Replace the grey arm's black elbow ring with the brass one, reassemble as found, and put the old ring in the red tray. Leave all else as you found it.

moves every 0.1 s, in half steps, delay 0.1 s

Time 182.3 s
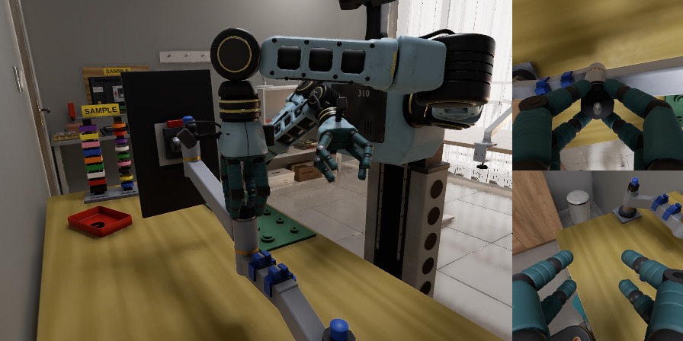C516 R545548416505556417400500493049t519468631i519532631m481532631r481468631e498560507 L494549372500600500484500599011t519513631i519486630m481487631r481512630e570502375

L502496504498654499500r500494498
L502496504499654497500i500507498m500508497r500494498
L502496504499648497500t499495498i500505498m500507497r500496498
L500496504501608498500m500506498r500497499
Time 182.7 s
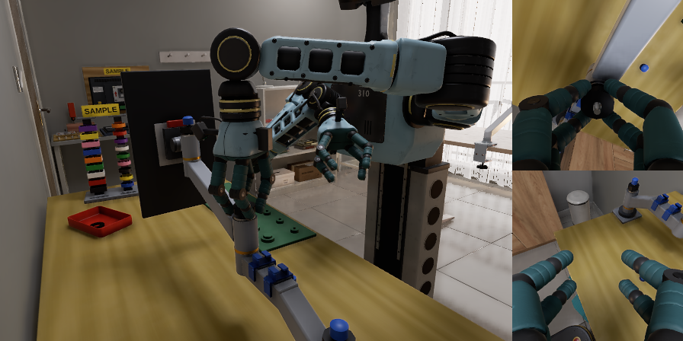C516 R544548416505556417400500493049t519468631i519532631m481532631r481468631e498560507 L494548372500600499562501578012t519514631i519486631m481486631r481512630e570503375

L500496504500564500500t499496499i500504499m500505498
hold
Li500505498m500506498
Li500504498
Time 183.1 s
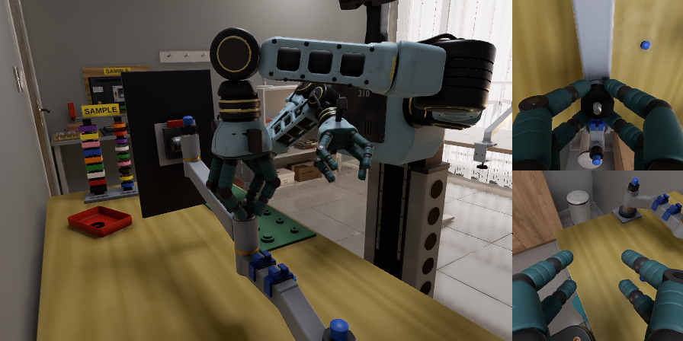C516 R545548416505556417400500493049t519468631i519532631m481532631r481468631e498560507 L494548372500600500586500550013t519515631i519485631m481486631r481513631e570503375

Li500503499m500505499r500498499
Lt500497499i500502499m500503499
L501498506500498500500t500499500i500501500m500501500r500499500
L501498506500492500500t500501500i500499500m500499500r500501500
L501500506500478500500t500503500i500497500m500497500r500503500
L501500503500458500500t500505500i500495500m500495500r500505500
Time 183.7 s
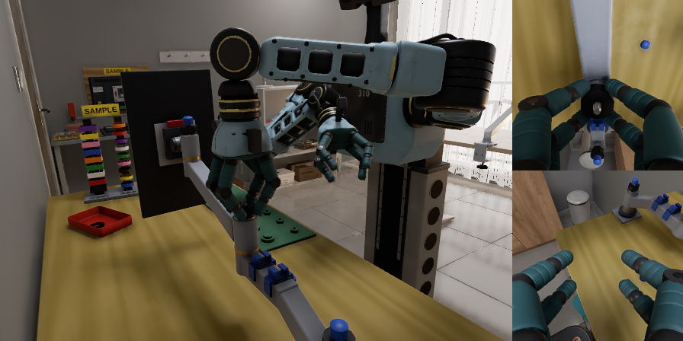C516 R545548416505556417400500493049t519468631i519532631m481532631r481468631e498560508 L494548372500600500586500550014t519515632i519484631m481485632r481514631e570503375

L501498503500426500500t500513499i500486500m500487499r500515500e498492503
L501498503500394500500t499511499i500484500m500486499r500517500
L501498503499372502500t499506499i500492500m500492499
L502498504499362502500t500501500i500499500m500498500r500503500
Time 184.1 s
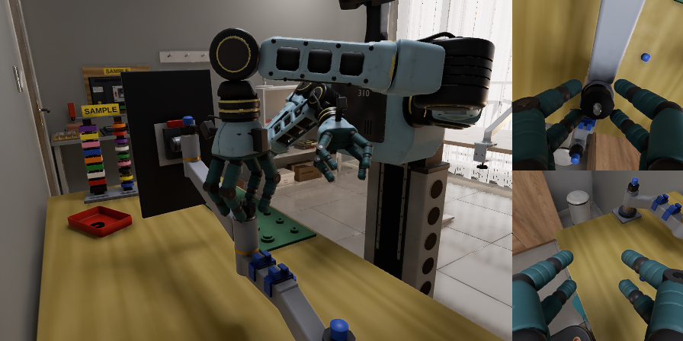C516 R544548416505556417400500494049t519468631i519532631m481532631r481468631e498559508 L494548372500600500566500575036t519526631i519474631m481474631r481525631e570503375

L502498504501360503500
L502498504501358503500r500497500
L501500503502358501500i500501500m500501500e500492504
L501500503500358500500
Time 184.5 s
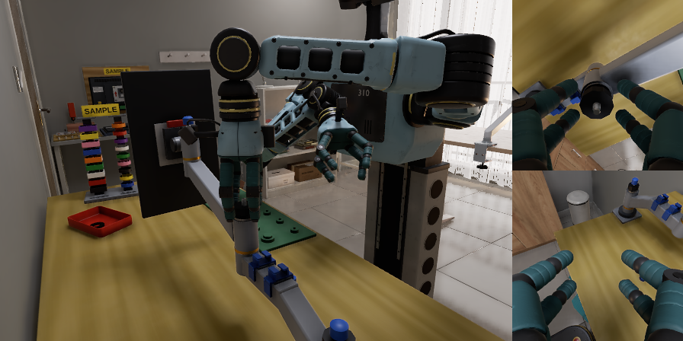C516 R544548416505556417400500494049t519468631i519532631m481532631r481468631e498559508 L494548372500600500497500600039t519527631i519472631m481472631r481528631e570502375

L501498503500358500500
L501496503499358502500
L502498501499356502500
L502498504499356502500
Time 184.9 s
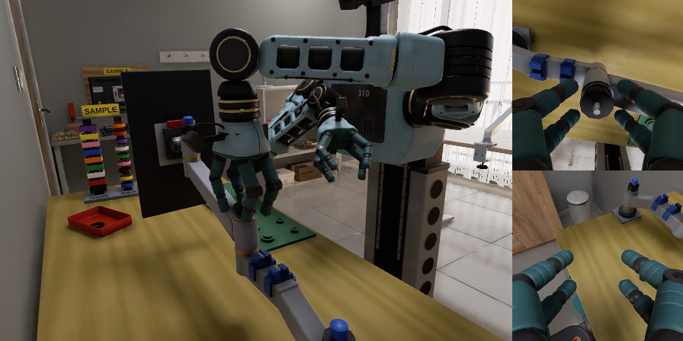C516 R544548416505556417400500493049t519468631i519532631m481532631r481468631e498560508 L494548372500600500428500569038t519527631i519473631m481472631r481527631e570500376

L502498504502356501500
L502498504502358501500e497488505
L501498503502358501500
L501498503500358500500
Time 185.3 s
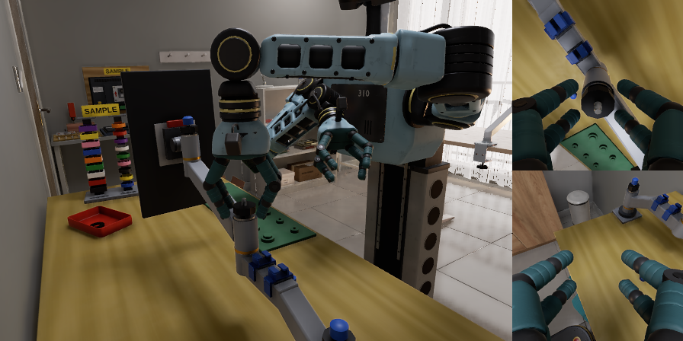C516 R544548416505556417400500493049t519468631i519532631m481532631r481468631e498560507 L494549372500600500400500499038t519527631i519473631m481473631r481527631e570500376

L501500503500358500500
L502498501500358500500
L502498501499358502500
L501498503499358502500
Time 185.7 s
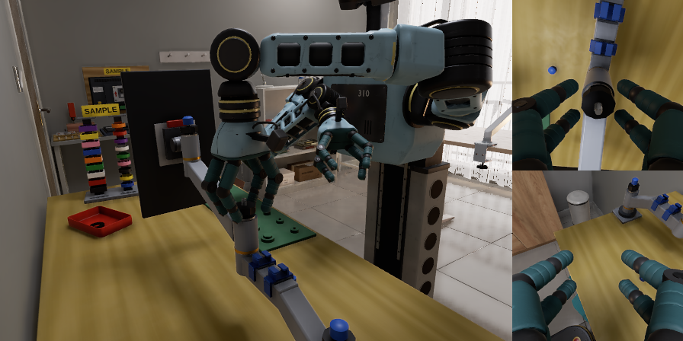C516 R544548416505556417400500493049t519468631i519532631m481532631r481468631e498560507 L494549372500600500429500430038t519527631i519473631m481473631r481527631e570498376

L502498504500356500500
L502498504502360501500t500494500i500506500m500505500r500495500e496488507
L501498503502374501500t500488500i500512500m500511500r500489500
L501498503500396500500t500488500i500512500m500511500r500489500
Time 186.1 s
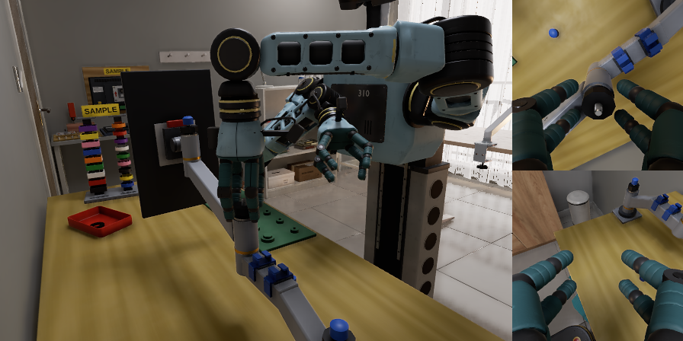C516 R544548416505556417400500493049t519468631i519532631m481532631r481468631e498560507 L494548372500600500498500400036t519526631i519474631m481473631r481526631e570497377

L501498503500430500500t500497499i500505499m500505499r500495499
Lt500487495i500520492m500520492r500480492
L501498503500500500500t500496499i500505499m500505499r500496499
L502498504500534500500t500486495i500518492m500518492r500482492
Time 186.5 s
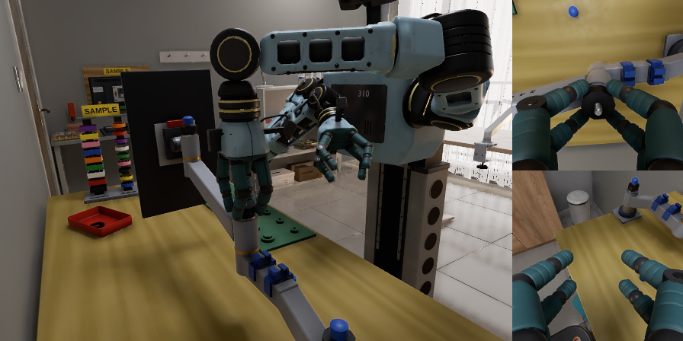C516 R544548416505556417400500493049t519468631i519532631m481532631r481468631e498560507 L494549372500600500542500409012t519515630i519486630m481485630r481515629e570495377

L502498504500576500500t499477488i500531481m500532481r500468481
L502498504500612500500t499475486i500535476m500535477r500465477
L501498503498636499500t499479489i500530481m500530481r500470481
L501496503498646499500t499483491i500526484m500527484r500473484
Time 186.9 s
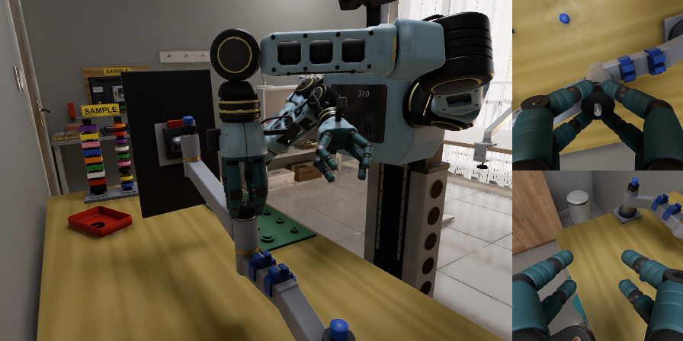C516 R544548416505556417400500493049t519468631i519532631m481532631r481468631e498560507 L494549372500600500513500401005t520511629i519490629m481488629r481512629e571496377

L501496503498648499500t499485492i500524486m500525486r500476486
L501496503500650500500t499486493i500522488m500523488r500478488e498506499
L501496503500650500500t498487494i500521489m500521489r500479489
L501496503500652500500i500520489
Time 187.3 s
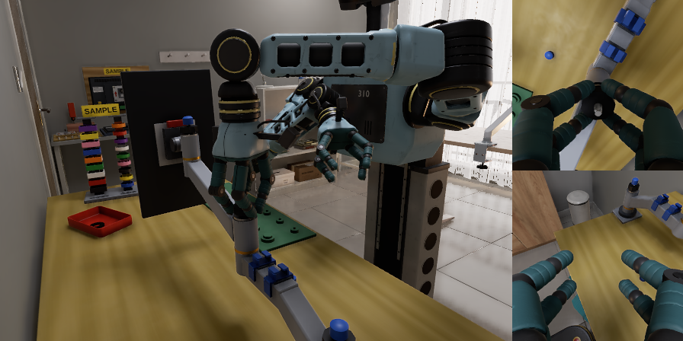C516 R545548416505556417400500493049t519468631i519532631m481532631r481468631e498560507 L494549372500600500439500421005t520511629i519489629m481488629r481512629e570498376

L500496504498652499500t498488494m500520490r500480490
L501496506498652499500i500519490m500519490r500481490
L501496506498650499500t499488495m500519491r500481491
L501496506500650500500
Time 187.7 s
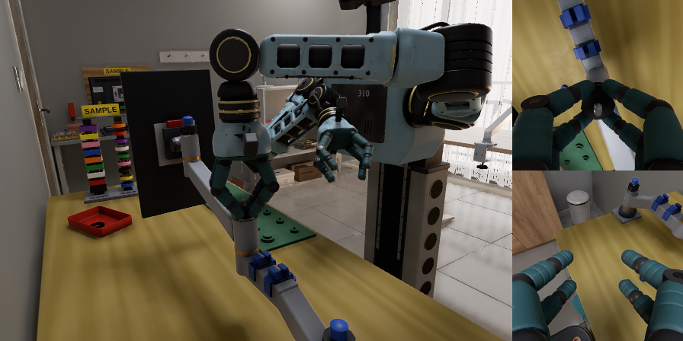C516 R545548416505556417400500493049t519468631i519532631m481532631r481468631e498560507 L494549372500600500400500491007t520512629i519489629m481488629r481512629e570499376

L501496506500650500500
L501496506500652500500
L501496506500652500500i500518491m500518491r500482491e497504501
L501496506500652500500
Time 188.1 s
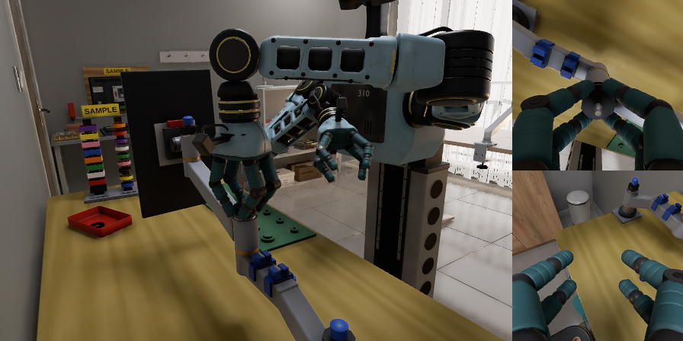C516 R544548416505556417400500493049t519468631i519532631m481532631r481468631e498560508 L494549372500600500425500566007t520512629i519489629m481488629r481513629e570501375

L501496506500652500500t499489495i500517492m500517492
L501496506500652500500r500483492
L501496506500652500500
L500496504500652500500
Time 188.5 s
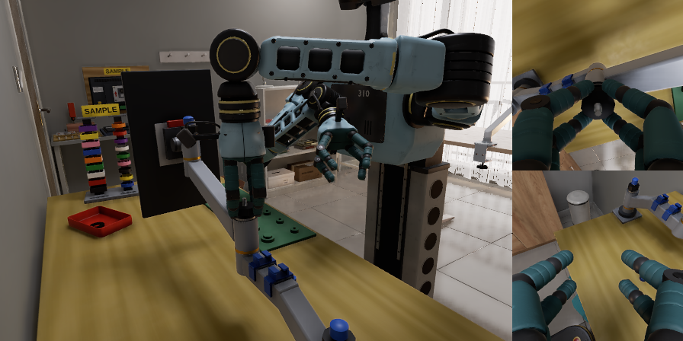C516 R544548416505556417400500493049t519468631i519532631m481532631r481468631e498560508 L494549372500600500497500600007t520512629i519489630m481487629r481513629e570502375

L501496503498650499500
L501496503500644500500
L501496503500606500500i500516492m500516493r500484493e499500502
L502496504500562500500
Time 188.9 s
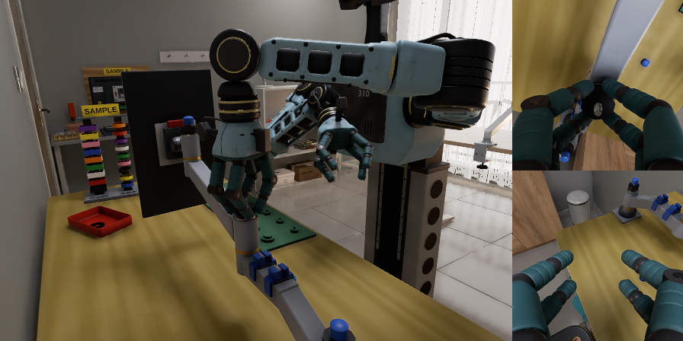C516 R544548416505556417400500493049t519468631i519532631m481532631r481468631e498560507 L494549372500600499570500571007t520512629i519489630m481487629r481513629e570503375

hold
hold
hold
Lt499490496
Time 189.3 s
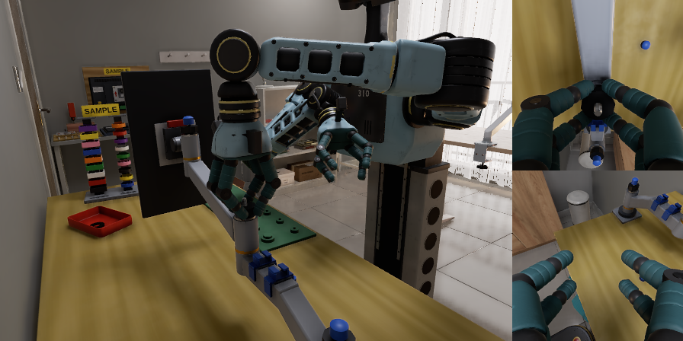C516 R544548416505556417400500494049t519468631i519532631m481532631r481468631e498560507 L494549372500600499587500550007t520512629i519489630m481487629r481513629e570503375

Lt499492497i500512495m500512495r500488495
L501496503500498500500t500497499i500504498m500504498r500496498
L501498503500494500500t500501500i500499500m500499500r500501500
L501498503500480500500t500503500i500497500m500497500r500503500
L501498503500460500500t500505500i500495500m500495500r500505500
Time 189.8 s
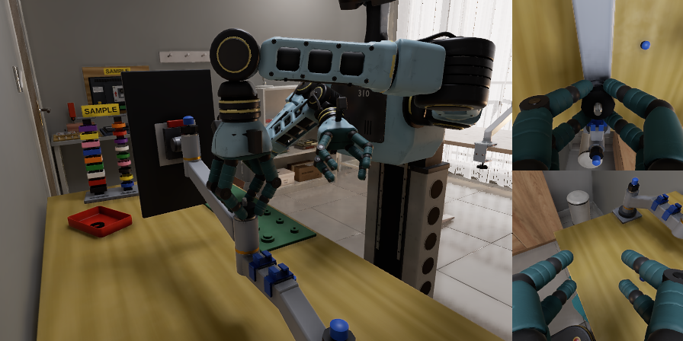C516 R545548416505556417400500493049t519468631i519532631m481532631r481468631e498560507 L494549372500600499586500552011t520514630i519487630m481486630r481514630e570503375

L501498503500424500500t499512501i500486501m500487501r500513501
L501498503499392502500t499513501i500484501m500486501r500515501
L502498504501370503500t499508501i500490501m500492501r500509501
L502498504501360503500i500496500
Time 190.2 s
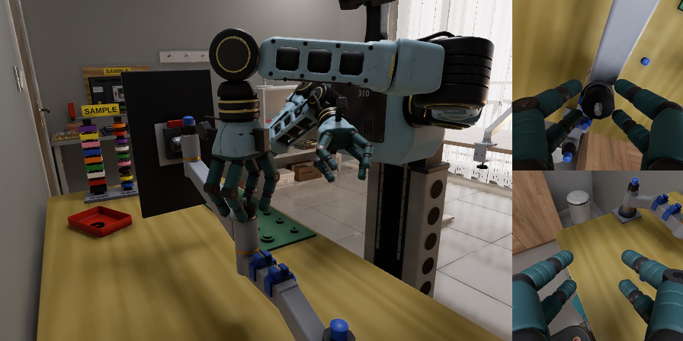C516 R544548416505556417400500493049t519468631i519532631m481532631r481468631e498560507 L494549372500600499558500582035t519526631i519474631m481474631r481526631e570503375

L502498504501356503500r500500501
L501500503500354500500r500499500e497492505
L501500503500352500500
L501498503500352500500
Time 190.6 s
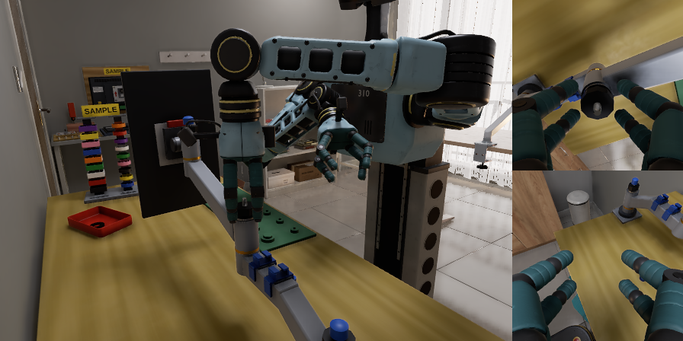C516 R545548416505556417400500493049t519468631i519532631m481532631r481468631e498560507 L494549372500600500484500599038t519527631i519472631m481473631r481527631e570502375

L501498503499352502500
L501498503499354502500
L502498504499354502500e500490504
L502498504501354503500
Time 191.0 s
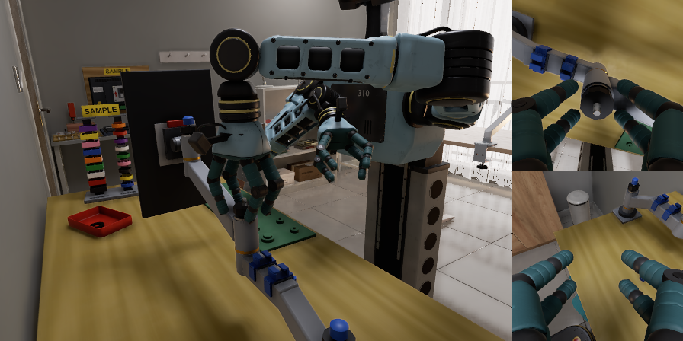C516 R544548416505556417400500493049t519468631i519532631m481532631r481468631e498559508 L494549372500600499418500558038t519527631i519472631m481473631r481527631e570501375

L501498503501354503500
L501498503502354501500
L501498503502352501500
L501498503500352500500
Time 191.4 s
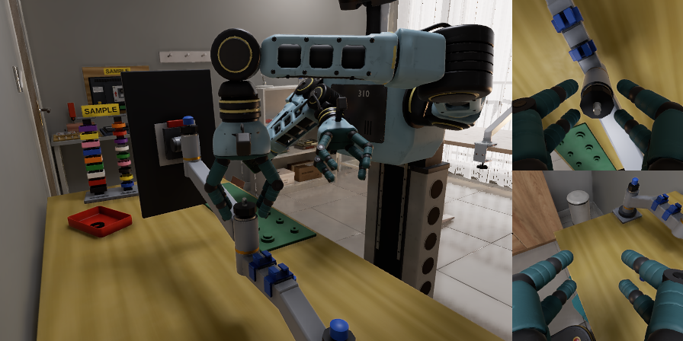C516 R545548416505556417400500493049t519468631i519532631m481532631r481468631e498560507 L494549372499600500402499482038t519527631i519472631m481473631r481527631e570499376

L502498504500352500500e497488505
L502498504500354500500
L502498501500354500500
L502498501500354500500
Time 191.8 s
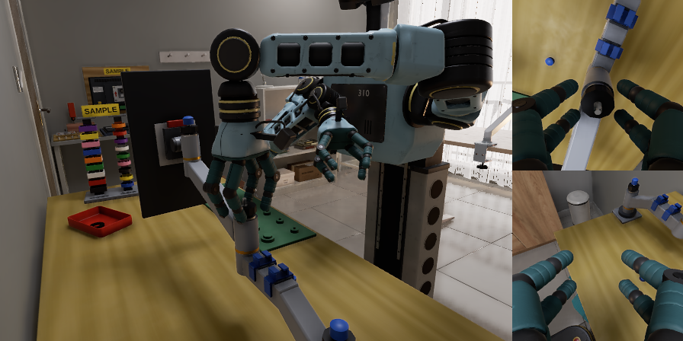C516 R544548416505556417400500493049t519468631i519532631m481532631r481468631e498559508 L494549372500600499444499417038t519527631i519472631m481473631r481527631e570498376

L502500501501354503500
L501500503499354502500e500488507
L501498503499352502500
L502498504502356501500t500494500i500505500m500506500r500495500
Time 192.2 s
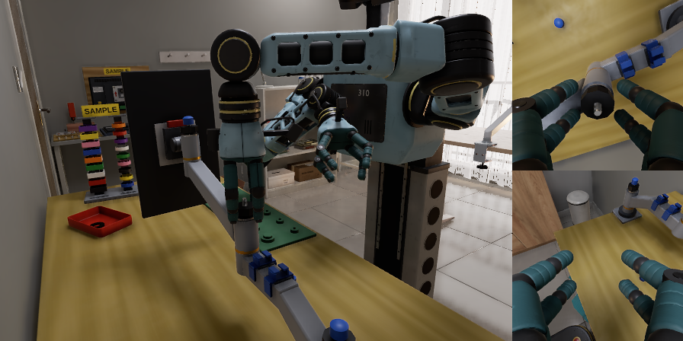C516 R544548416505556417400500493049t519468631i519532631m481532631r481468631e498559508 L494549372500600499519499402038t519527631i519472631m481473631r481527631e571496377

L502498504502372501500t500487500i500512500m500512500r500488500
L501498503502394501500m500512500
L501498503500428500500t500494500i500506500m500505500r500495500
L501498503500462500500t500499500i500505500m500504500r500496500
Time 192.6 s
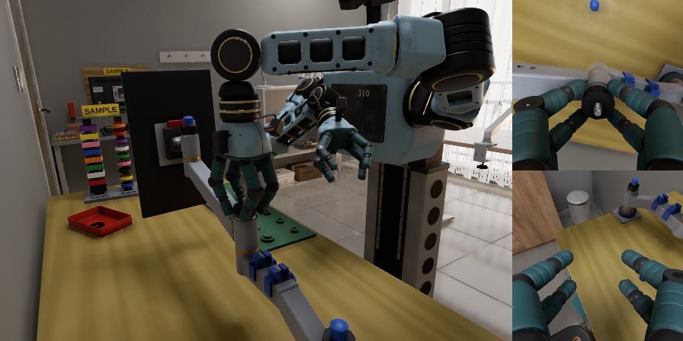C516 R545548416505556417400500493049t519468631i519532631m481532631r481468631e498560507 L494549372500600500576500435018t519517632i519482631m481483631r481517631e571495377

L501498503500500500500t500494498i500506498m500507498r500494498
L501498503500536500500t500486494i500517492m500518492r500482492
L502498504500578500500t500483492i500522489m500522489r500477489
L502498504498614499500t500488495i500518492m500517492r500481492
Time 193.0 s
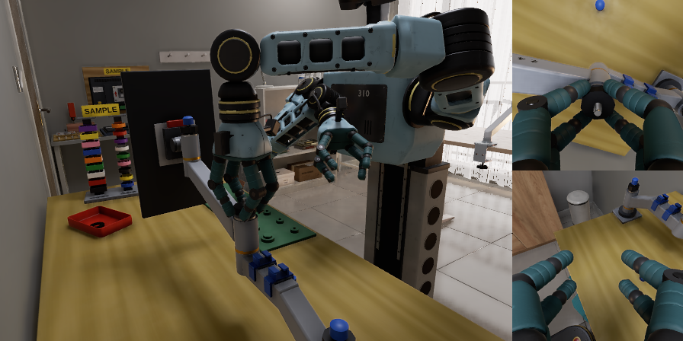C516 R544548416505556417400500493049t519468631i519532631m481532631r481468631e498560507 L494549372500600500576500435010t519512630i519486630m481488630r481514630e570495377

L502496504498638499500m500515493r500483493
L502496504498648499500t499489495i500518492m500516492r500483492e496506500
L501496503500652500500r500482492
L501496503500654500500t499489496i500517493m500516493r500483493
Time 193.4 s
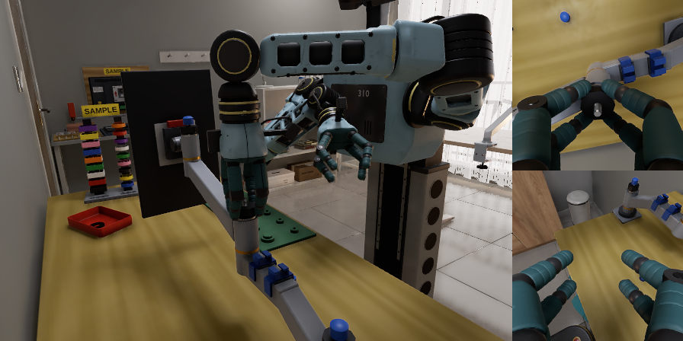C516 R544548416505556417400500493049t519468631i519532631m481532631r481468631e498560507 L494549372500600499515499401009t520511630i519486630m481488629r481513630e571496377

L501496503500654500500
L501496503498654499500t499490496i500516493m500515493r500484493
L501496503498654499500t499492496i500515494m500514494r500486493
L502496504498654499500t499493497i500513495m500512495r500488495
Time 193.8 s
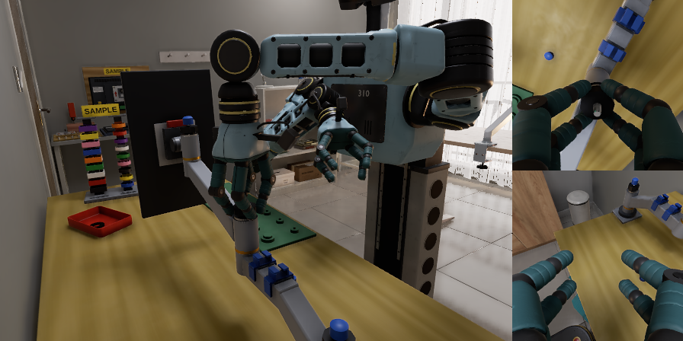C516 R545548416505556417400500493049t519468631i519532631m481532631r481468631e498560507 L494549372500600500437500422009t520511630i519486630m481488630r481513630e570498376

L502496504500654500500t499494498i500511496m500510496r500490496
L502496504500654500500t499494498m500509496e498506499
L501496503500656500500t499494498i500510497m500509497r500490496
L501496503498656499500t499495498m500508497r500491496
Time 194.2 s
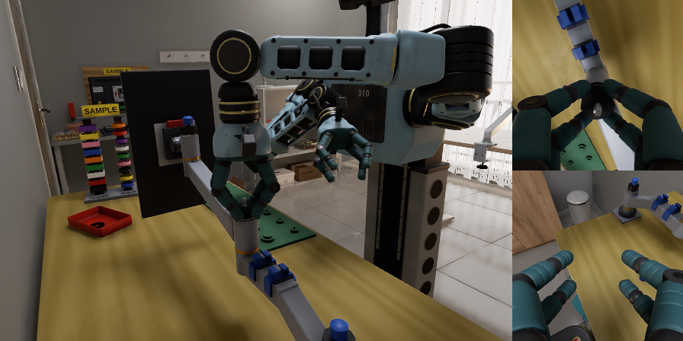C516 R544548416505556417400500493049t519468631i519532631m481532631r481468631e498559507 L494549372500600500400500494010t519512630i519485630m481488630r481513630e570500376

L501496503498656499500i500509497m500507497r500492497
L501496503498654499500t499496498i500508497m500507497r500493497
L501496503500654500500t499496499i500507498m500506498r500493498
L501496503500654500500t499494498i500510497m500509497r500491497
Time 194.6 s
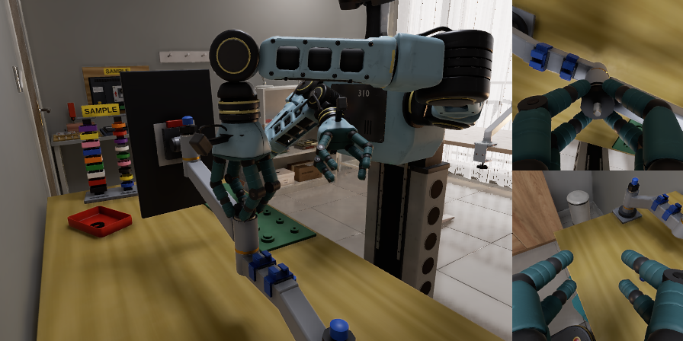C516 R544548416505556417400500493049t519468631i519532631m481532631r481468631e498559507 L494549372500600499429501570011t519512630i519485630m481487630r481514630e570501375

L501496503500654500500t499487495i500519492m500517492r500482492
L501496503500654500500t499482491i500527486m500525486r500474486e497502501
L502496504498654499500t499483492i500525487m500524488r500475487
L502496504498656499500t499486493i500522489m500521490r500478489
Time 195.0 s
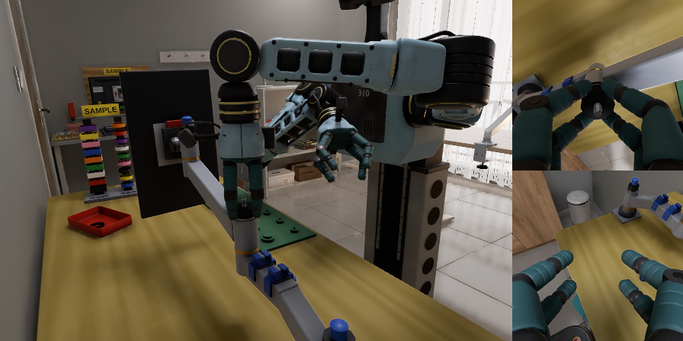C516 R544548416505556417400500493049t519468631i519532631m481532631r481468631e498559508 L494549372500600500504500600007t519511630i519487630m481489630r481512630e570502375

L501494506498656499500t499487494i500520490m500519491r500480490
L501494506501648498500t499488495i500518492m500517492r500482492
L501494503501608498500t499489495i500517492m500516492r500483492
L501494503500562500500m500516493
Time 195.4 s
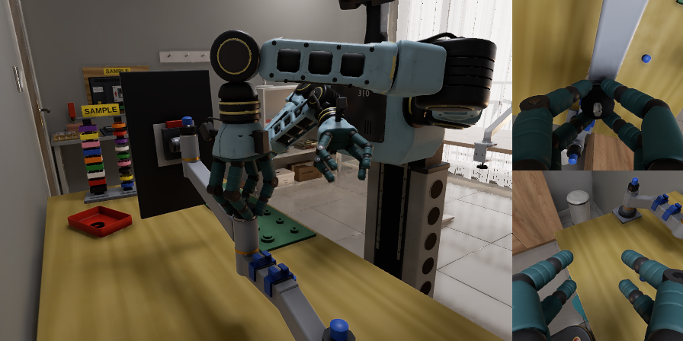C516 R544548416505556417400500493049t519468631i519532631m481532631r481468631e498559508 L494549372500600499576500565007t519511630i519487630m481489630r481512630e570503375

Lt499490496i500516493m500515493r500484493
Lt499493498i500510496m500509496r500490496
hold
L502496504500502500500i500511495m500510496r500489495
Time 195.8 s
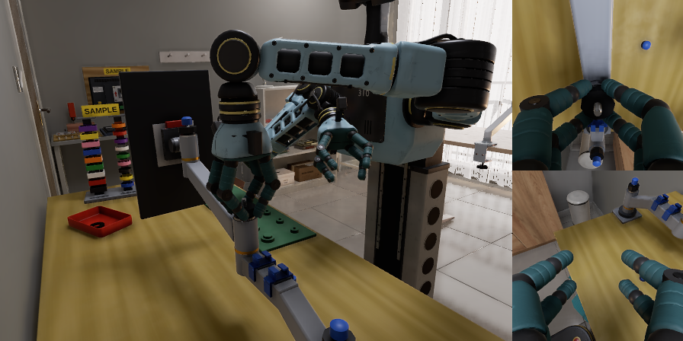C516 R544548416505556417400500493049t519468631i519532631m481532631r481468631e498559508 L494549372500600499586501551009t519511631i519486631m481488630r481513631e570503375

Li500512495r500488495
hold
Lt499493497i500511496m500510496r500489496
Lt499498498i500506497m500504498r500495497
Lt499508500i500495500m500493500r500506500
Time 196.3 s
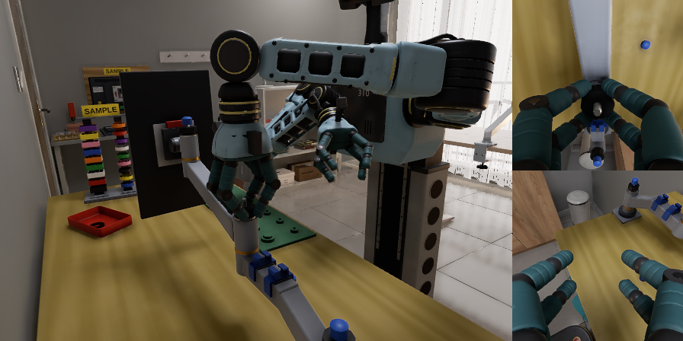C516 R544548416505556417400500493049t519468631i519532631m481532631r481468631e498559508 L494549372500600500587500550009t519511631i519486631m481488630r481513631e570504375

Lt499515500i500488500m500486500r500513500
Lt499515501i500487501m500485501r500513501
Lt500511500i500489500m500486501r500512500
L501498503t500504500i500495500m500494500r500505500
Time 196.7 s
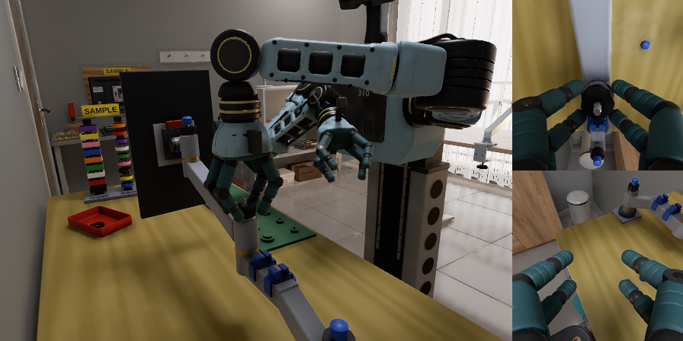C516 R545548416505556417400500493049t519468631i519532631m481532631r481468631e498559508 L494549372500600500587501550031t519524631i519477631m481478631r481523631e570503375

Lt500500499i500499500m500499500r500501500
Lt500499500
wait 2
L501498503500498500500
L501500503500494500500
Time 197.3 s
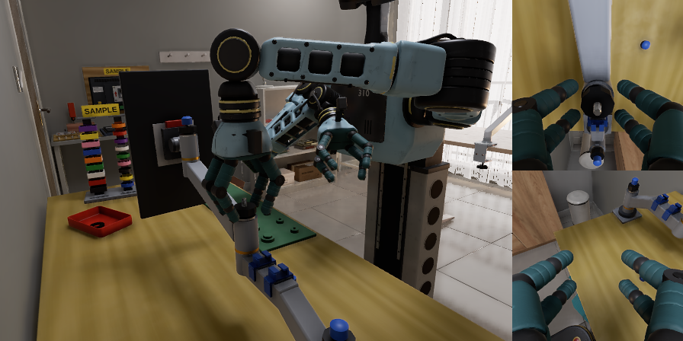C516 R544548416505556417400500493049t519468631i519532631m481532631r481468631e498559508 L494549372500600500587500550038t519527631i519473631m481473631r481527631e570503375

L501500503500478500500
L501500503500458500500
L502498504500422500500
L502498504500388500500
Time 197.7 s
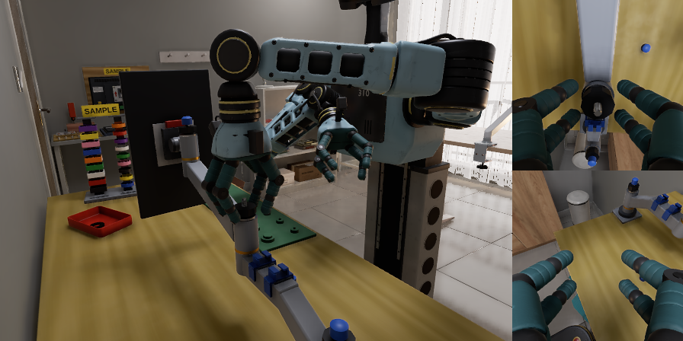C516 R544548416505556417400500493049t519468631i519532631m481532631r481468631e498559508 L494549372500600500582500558038t519527631i519473631m481473631r481527631e570503375

L502498504499364502500e501490503
L501498503499352502500
L501498503499348502500
L501498503501346503500
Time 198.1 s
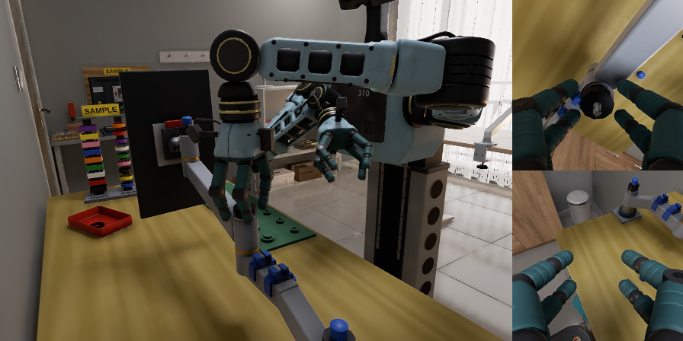C516 R544548416505556417400500493049t519468631i519532631m481532631r481468631e498559508 L494549372500600499530501595038t519527631i519473631m481473631r481527631e570502375

L501498503501346503500
L501498503502346501500
L502498504500346500500e497490505
L502498504500346500500
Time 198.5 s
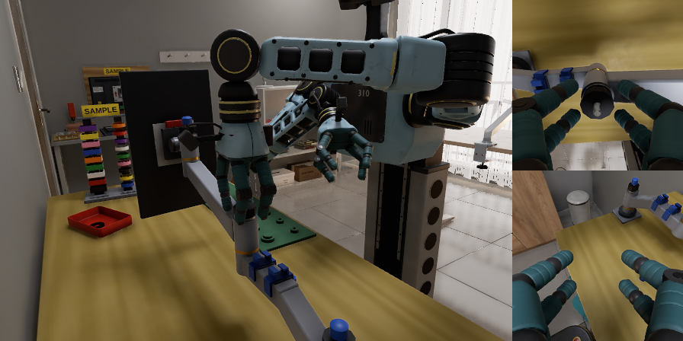C516 R544548416505556417400500493049t519468631i519532631m481532631r481468631e498559508 L494549372500600500449500586038t519527631i519473631m481473631r481527631e570502375

L501498503499346502500
L501498503499346502500
L501498503499346502500
L502498504502346501500e497488505
